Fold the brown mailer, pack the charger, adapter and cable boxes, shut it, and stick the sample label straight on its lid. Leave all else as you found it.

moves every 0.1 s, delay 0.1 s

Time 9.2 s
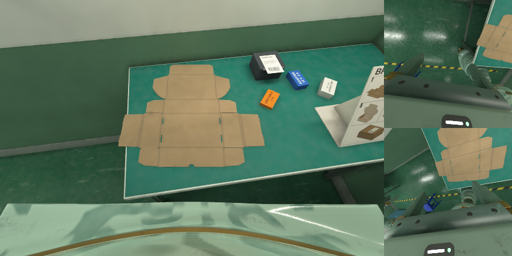C561 R509533348466594501594534499110e573521308 L371563322500600500600500497110e364539257

R500509500e510490496 L501508500e498499497
R501517501499501500500e513490494 L500516500e498505496
R501521501e512496495 L500521500e498511496
R501521500e509502497 L500521500e498514497
R500514499501500500500e507503497 L500515499e499515499
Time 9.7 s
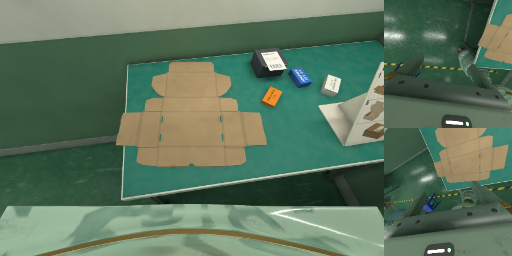C561 R509535347466594500594534498110e577512304 L371564321500600500600500498110e363535254

R500506498e504499497 Le499510500
hold
L500499499
hold
hold
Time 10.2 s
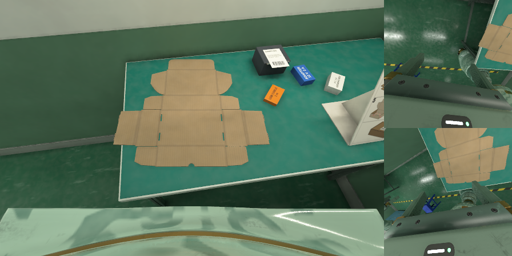C561 R509533345466594501594534498110e579508302 L371562319500600501600500498110e362535253

R500522500 L519512496
R500543500500500500486 L539523491500501500493
R500552499500500501500 L548527489500506500500
R500551499500500503487 L548527489500512500489
R498552499500499503500 L547528489500517499500
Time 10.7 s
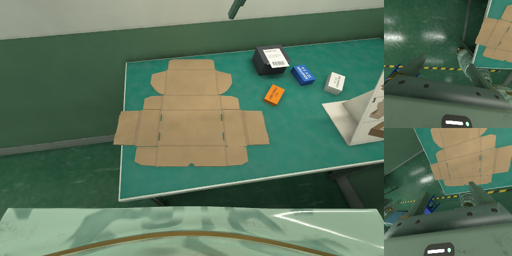C561 R508550345465594501594535498084e583516304 L386572316500600500600500492092e362536250

R498552499500500503486 L548528489500519499489
R499552499500500503500 L548527489500520499500
R500552500500500503486 L548527489500521499490
R499551500500500503500 L548528489500521499500
R499551499500500503486 L547528489500520499489
